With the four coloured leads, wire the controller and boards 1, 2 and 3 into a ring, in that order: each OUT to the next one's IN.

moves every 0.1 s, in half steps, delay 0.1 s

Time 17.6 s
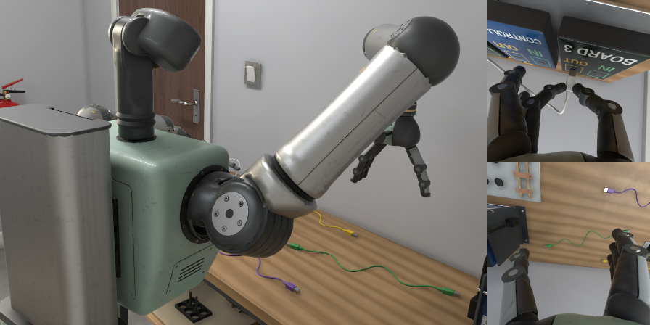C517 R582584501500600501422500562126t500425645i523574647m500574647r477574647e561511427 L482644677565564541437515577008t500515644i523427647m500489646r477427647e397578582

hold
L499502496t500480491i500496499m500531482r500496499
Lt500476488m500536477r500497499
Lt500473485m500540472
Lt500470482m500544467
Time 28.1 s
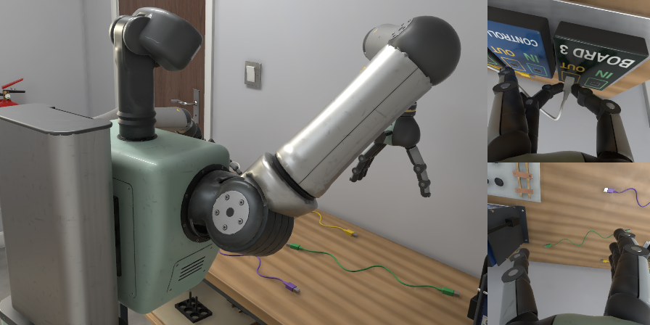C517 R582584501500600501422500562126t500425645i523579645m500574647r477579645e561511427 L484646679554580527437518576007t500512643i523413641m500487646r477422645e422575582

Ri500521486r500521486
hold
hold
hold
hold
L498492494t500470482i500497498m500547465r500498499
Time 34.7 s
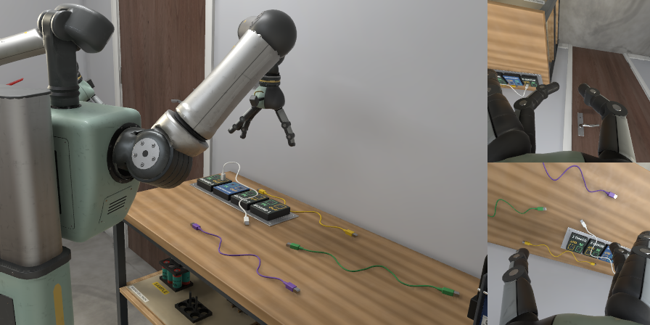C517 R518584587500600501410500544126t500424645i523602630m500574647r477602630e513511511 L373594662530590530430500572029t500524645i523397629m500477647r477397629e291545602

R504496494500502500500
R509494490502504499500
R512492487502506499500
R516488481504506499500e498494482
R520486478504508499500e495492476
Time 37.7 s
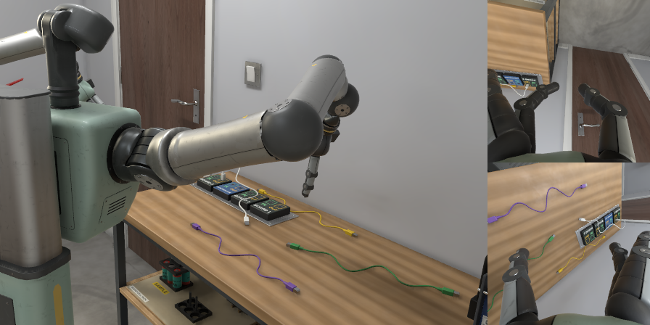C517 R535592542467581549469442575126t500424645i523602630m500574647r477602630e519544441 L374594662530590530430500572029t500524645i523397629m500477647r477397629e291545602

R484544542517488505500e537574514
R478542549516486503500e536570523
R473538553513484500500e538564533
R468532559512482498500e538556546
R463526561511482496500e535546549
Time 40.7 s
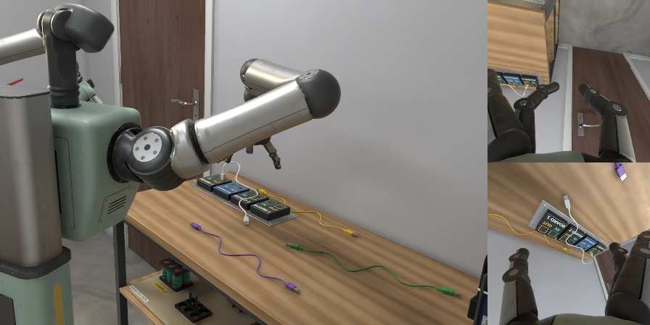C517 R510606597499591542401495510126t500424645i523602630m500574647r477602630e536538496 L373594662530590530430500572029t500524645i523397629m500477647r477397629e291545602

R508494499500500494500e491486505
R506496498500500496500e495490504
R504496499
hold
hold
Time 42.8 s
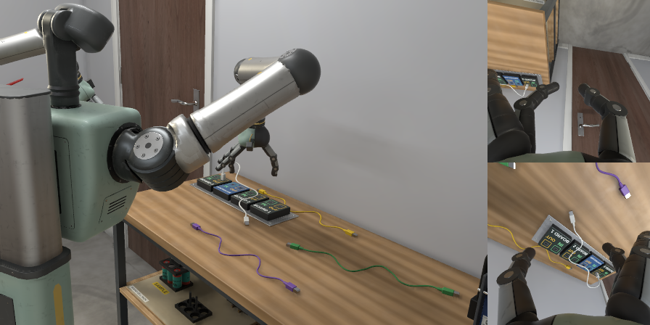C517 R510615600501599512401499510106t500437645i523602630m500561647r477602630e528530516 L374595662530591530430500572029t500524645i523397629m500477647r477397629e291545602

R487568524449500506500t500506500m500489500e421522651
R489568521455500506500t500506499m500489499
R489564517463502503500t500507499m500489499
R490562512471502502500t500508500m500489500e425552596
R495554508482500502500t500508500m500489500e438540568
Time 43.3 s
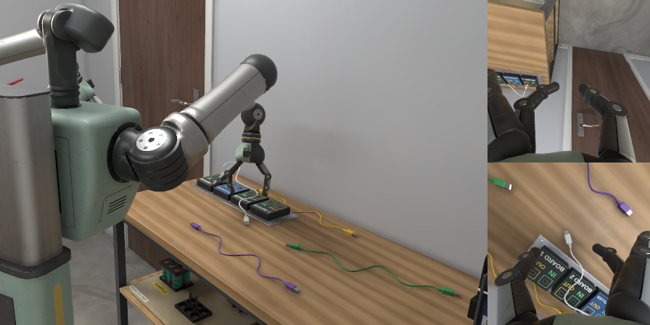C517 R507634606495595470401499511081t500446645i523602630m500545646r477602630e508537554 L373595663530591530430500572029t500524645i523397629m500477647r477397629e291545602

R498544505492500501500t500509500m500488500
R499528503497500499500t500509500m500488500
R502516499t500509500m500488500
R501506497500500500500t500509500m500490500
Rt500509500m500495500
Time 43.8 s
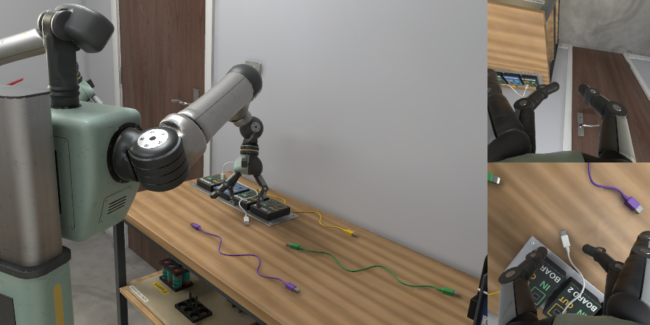C517 R506643607495593463401499511054t500457645i523602630m500528646r477602630e499544564 L373594662530590530430500572029t500524645i523397629m500477647r477397629e291545602

Rt500510500m500496500
Rt500511499m500498500
Rt500512499
Rt500505499m500492498
Rt500516495i500498501m500475490r500498501
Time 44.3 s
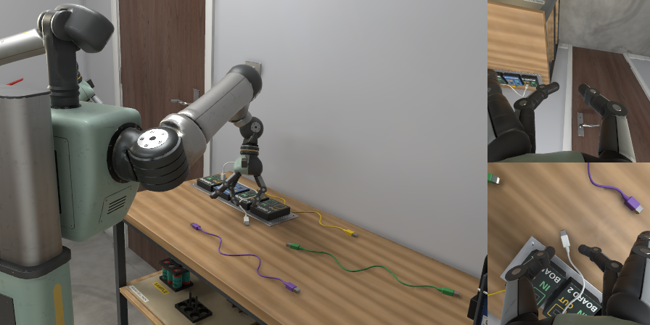C517 R506643607495593463401499511035t500470645i523602630m500523646r477602630e499544564 L373595662531590530430500572029t500524645i523397629m500477647r477397629e291545602

R502498495t500501500i500501499m500501500r500501499
Rt500501501m500505502
Rt500498502m500514505
R499500498i500504496r500504496
Ri500503497r500503497
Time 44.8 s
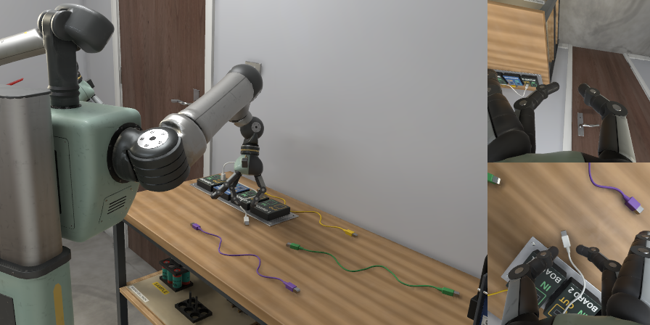C517 R506643607495593463401499511028t500475645i523600631m500520646r477600631e500544564 L373595662531590530430500572029t500524645i523397629m500477647r477397629e291545602

R502508495500504500500t500502500i500502498m500499500r500502498
R507522491500514500500t500502500m500495499
R509534490500518500500t500512496i500500499m500480493r500500499
R508542493500514500500t500502500i500502498m500499500r500502498
R506540493502508499500t500508498i500502498m500490497r500502498
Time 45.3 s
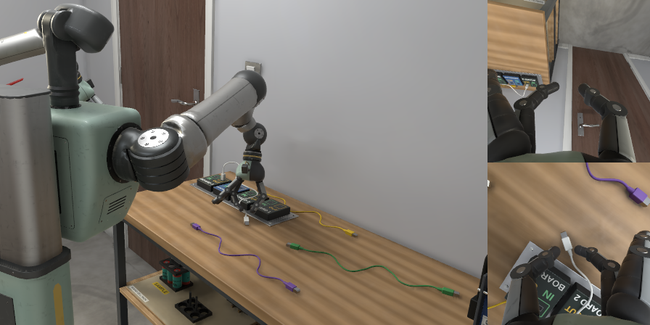C517 R508648606492593464402499520015t500480643i523599633m500512644r477599633e502548563 L373594662531590530430500572029t500524645i523397629m500477647r477397629e291545602

R500534496t500497502i500504496m500510504r500504496
R499524496m500507502
R500518496500500500500m500510504
R503514497m500506502
Rm500502500
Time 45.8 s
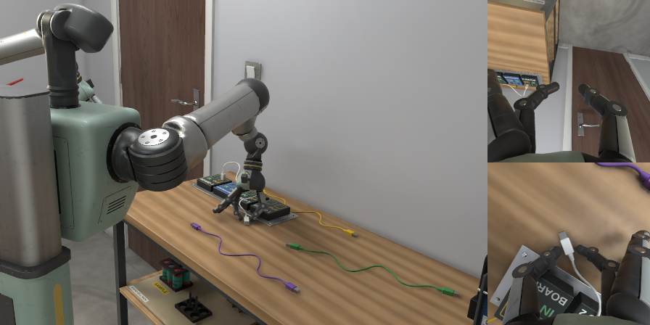C517 R508655606491593464403500523020t500481644i523598633m500519646r477598633e505553564 L373594662531590530430500572029t500524645i523397629m500477647r477397629e291545602

Rt500496501i500504496r500504496
Rt500496502m500502501
Rt500495502
R501506497501496502500m500502501
R499498498501492502500t500494502i500504496r500504496
R499498498501492502500t500500502i500505495m500498501r500505495
R501504497t500503501m500495500
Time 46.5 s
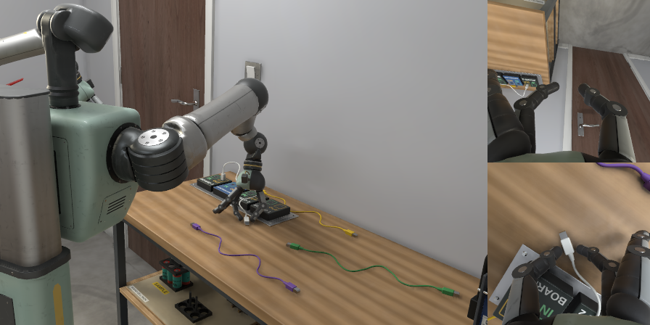C517 R508655606492593464402500521022t500480644i523598634m500520647r477598634e504553564 L373595662530590530430500572029t500524645i523397629m500477647r477397629e291545602

R501506497
Rt500505500m500494499
Rt500505500m500495500
Rm500495500
Rt500501500m500499500
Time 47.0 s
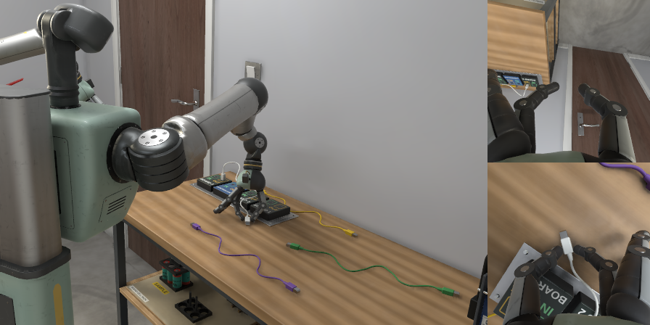C517 R508654606493593464402500519014t500482645i523598633m500514647r477598633e504553564 L373594662531590530430500572029t500524645i523397629m500477647r477397629e291545602

Rt500515494i500503497m500479489r500503497
Rt500528485i500501500m500461473r500501500
Rt500537476i500497502m500452459r500497502
Ri500495504m500454462r500495504
Ri500494505r500494505
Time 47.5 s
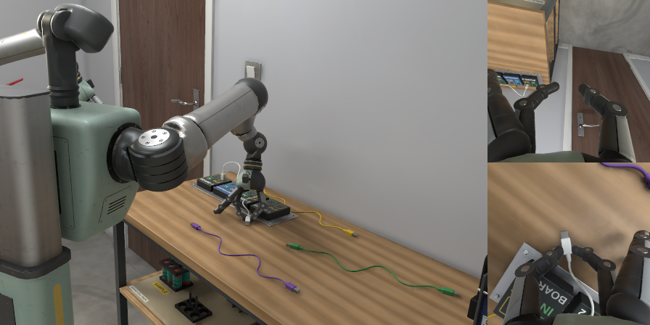C517 R508655606493593464402500519008t500484644i523597634m500510645r477597634e504553564 L373595662531590530430500572029t500524645i523397629m500477647r477397629e291545602

R497502497t500534478i500493505r500493505
R497496497
R497482497
R497464497t500532480i500496502m500455465r500496502
R492448501503502497500t500527485i500494503m500461473r500494503
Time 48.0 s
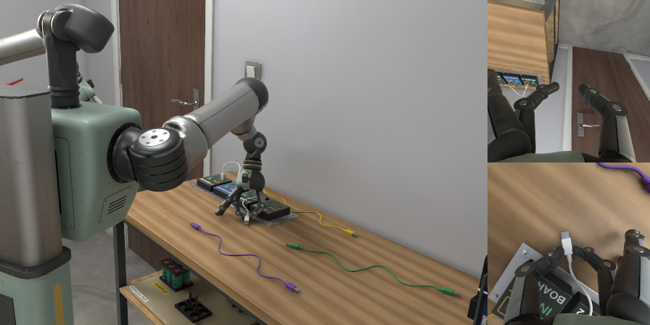C517 R508654606492593464402499519008t500485643i523589640m500511645r477589640e504552564 L373595663530591530430500572029t500524645i523397629m500477647r477397629e291545602

R486436507509506490500t500522489i500493504m500468481r500493504
R479430518519510482500t500517493i500493504m500475487r500493504
R473432531528514472500t500516494i500494503m500476488r500494503e503444469
R467442542535520468500i500498501r500498501e497450474
R466452551541522468500
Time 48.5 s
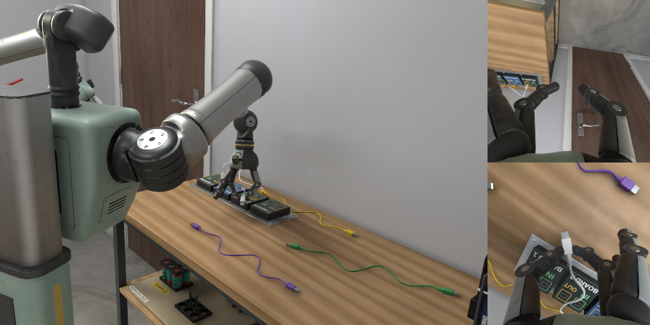C517 R503637611503597477404509527009t500485644i523580645m500511645r477580645e505539557 L373594662531590530430500572029t500524645i523397629m500477647r477397629e291545602

R467464559548524467500
R471474560548524469500
R472480562549522471500t500519491m500473485
R474486561549520476500t500523489m500468481
R475492565552520479500t500526486m500464476e461502527
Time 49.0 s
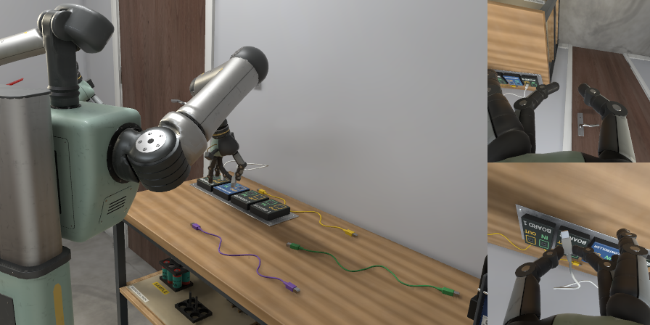C517 R495628628531594514418519553009t500485644i523580645m500511646r477580645e501532556 L373594662530590530430500572029t500524645i523397629m500477647r477397629e291545602

R476498568554520480500t500529483m500460471e452510537
R478504574557518481500t500532480m500456466e448526545
R482512579558516483500t500534478m500453461e444540551
R489520581553512487500e444552551
R498528580543508490500e453564547
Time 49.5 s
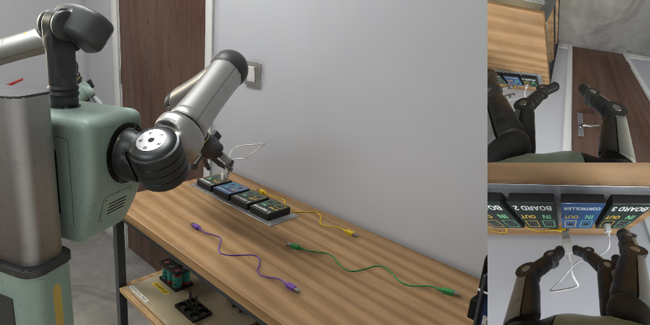C517 R489627649553569549432501573008t500486644i523580645m500511645r477580645e489537566 L373595662530590530430500572029t500524645i523397629m500477647r477397629e291545602

R507532570531506493500e476576539
R514534555519504495500e495574527
R516530537510500498500e506560517
R513520519504500499500e509540507
R508510505t500531480m500454464e508526504
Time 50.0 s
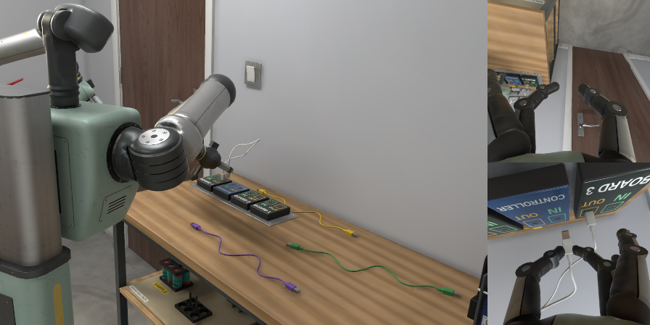C517 R491635667559552562435486575008t500486643i523580645m500511645r477580645e483554575 L373595663530591530430500572029t500524645i523397629m500477647r477397629e291545602

Rt500527485i500498500m500460472r500498500
Rt500522489i500496501m500466479r500496501
Rt500516493m500474486
Rt500515493i500496501m500475487r500496501
Ri500499500r500499500
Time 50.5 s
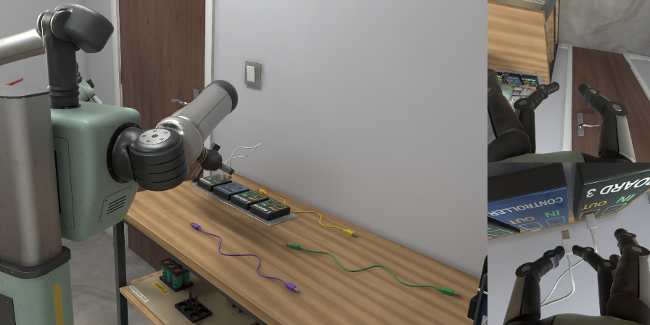C517 R491637668560551562435486575008t500486644i523576646m500512646r477576646e484556575 L373594662531590530430500572029t500524645i523397629m500477647r477397629e291545602

hold
Ri500502499r500502499
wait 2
R508504497499500498500
R513512495497500497500
R513516495494502496500
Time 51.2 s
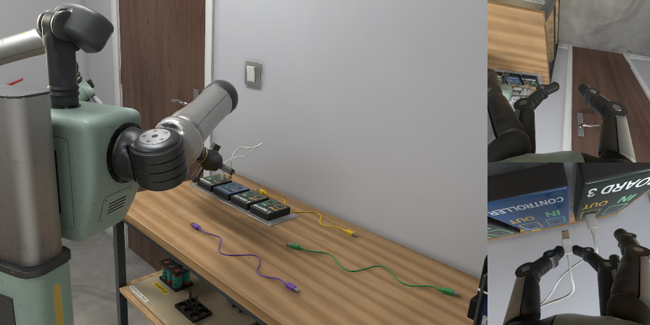C517 R492637668560551561435487575009t500485644i523576645m500511646r477576645e484557575 L373594662531590530430500572029t500524645i523397629m500477647r477397629e291545602

R513516495494502496500e501524504
R507514495e507524502
R505512496e507522502
R501510497
R499510498
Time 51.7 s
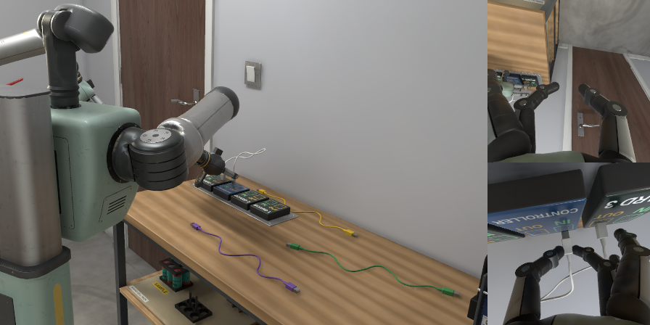C517 R495642668562552559435491576009t500485644i523576645m500511646r477576645e485561575 L373595662530590530430500572029t500524645i523397629m500477647r477397629e291545602

R499508498
R501508497i500501500r500501500
Rt500520491m500470483
Rt500524488i500501500m500465478r500501500
Rt500527485m500461473
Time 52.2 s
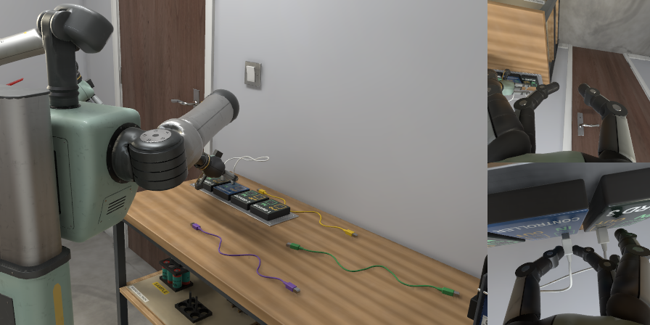C517 R495643668562551559435491576009t500485644i523577645m500511646r477577645e485563576 L373594662531590530430500572029t500524645i523397629m500477647r477397629e291545602

Rt500530482m500457468
Rt500533479m500454463
Rt500534478m500453461
hold
Rt500533479
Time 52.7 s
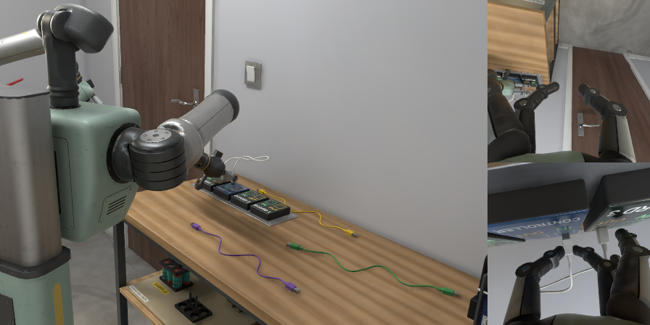C517 R495643668562551559435491576008t500486643i523578645m500511645r477578645e485563576 L373594662531590530430500572029t500524645i523397629m500477647r477397629e291545602

hold
hold
hold
hold
hold
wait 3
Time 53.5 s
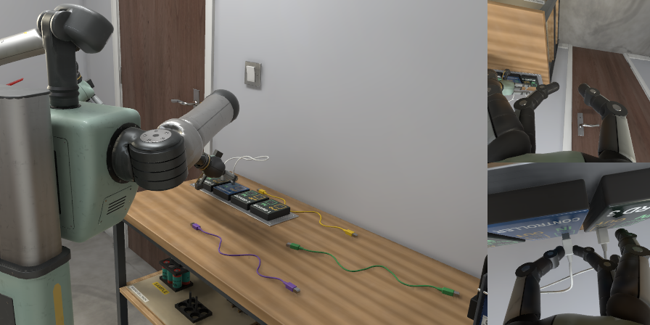C517 R495643668562551559435491576008t500486643i523578645m500511645r477578645e485563576 L373594662531590530430500572029t500524645i523397629m500477647r477397629e291545602

R500508496
R500510496
R501510497
R501510497
hold
hold
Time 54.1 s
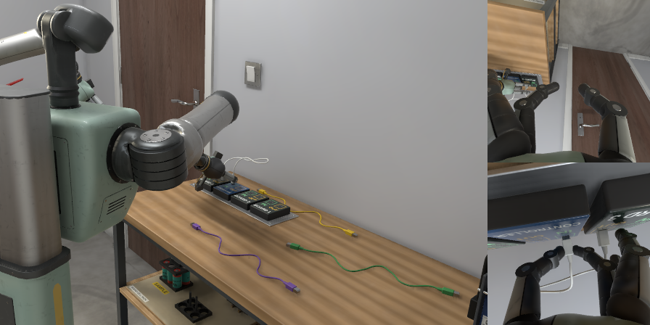C517 R495644668562551559435491576008t500486643i523578645m500511645r477578645e485564576 L373594662531590530430500572029t500524645i523397629m500477647r477397629e291545602

hold
R499504496
hold
hold
Rm500452460
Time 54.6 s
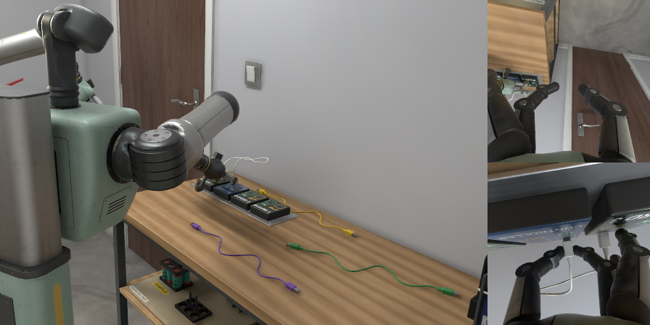C517 R495645667562551559435491576008t500486643i523578645m500512645r477578645e485564576 L373594662531590530430500572029t500524645i523397629m500477647r477397629e291545602

hold
hold
hold
hold
hold
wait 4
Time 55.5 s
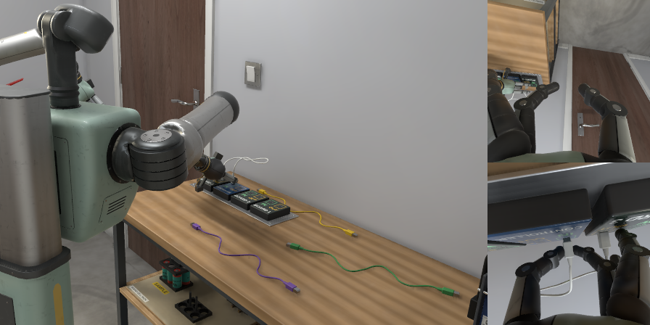C517 R495645667562551559435491576007t500486643i523578645m500511645r477578645e485564576 L373594662531590530430500572029t500524645i523397629m500477647r477397629e291545602

hold
hold
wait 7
Rt500522489m500464477
R499502498t500506498m500490496
Rt500499500m500500501
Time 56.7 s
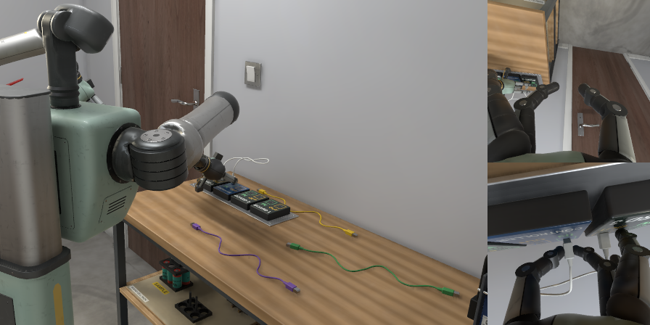C517 R495645667562552559435491576008t500486643i523578645m500512645r477578645e485564576 L373594662531590530430500572029t500524645i523397629m500477647r477397629e291545602

Rm500501500
Rt500500499
Rt500500499m500500499
Rt500498499m500501499
R501500497m500502499
R501498497495500504500
R501494497493498509500m500501500
